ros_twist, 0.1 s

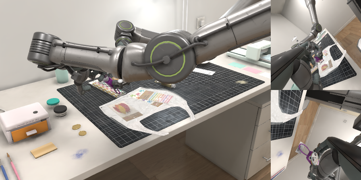R 683 -62 225, 48 82 -33, -88 43 -22, 28, tips 18 31 148, 28 77 149, 7 76 149, -12 51 66, -26 50 60. L 726 -4 230, 6 -38 -92, 55 78 -29, 21, tips 20 -29 128, 20 -82 129, 8 -52 88, -12 -48 79, -25 -46 71. Camera 456 776 611, 15 -88 -44, -99 -16 -2

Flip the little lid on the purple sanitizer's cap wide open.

right_twist: {linear: {x: 0.000, y: 0.000, z: 0.000}, angular: {x: 0.00, y: 0.00, z: 0.00}}
right_gripper: {position: 0.013}
right_thumb: {thumb_x: -0.003, thumb_y: -0.009, thumb_z: 0.010}
right_index: {index_x: 0.001, index_y: 0.010, index_z: 0.000}
right_middle: {middle_x: 0.000, middle_y: 0.000, middle_z: 0.000}
right_ring: {ring_x: 0.000, ring_y: 0.000, ring_z: 0.000}
right_little: {little_x: 0.000, little_y: 0.000, little_z: 0.000}
left_twist: {linear: {x: 0.000, y: 0.000, z: 0.000}, angular: {x: 0.00, y: 0.00, z: 0.00}}
left_gripper: {position: 0.021}
left_thumb: {thumb_x: 0.000, thumb_y: 0.000, thumb_z: 0.000}
left_index: {index_x: 0.000, index_y: 0.000, index_z: 0.000}
left_middle: {middle_x: 0.000, middle_y: 0.000, middle_z: 0.000}
left_ring: {ring_x: 0.000, ring_y: 0.000, ring_z: 0.000}
left_little: {little_x: 0.000, little_y: 0.000, little_z: 0.000}
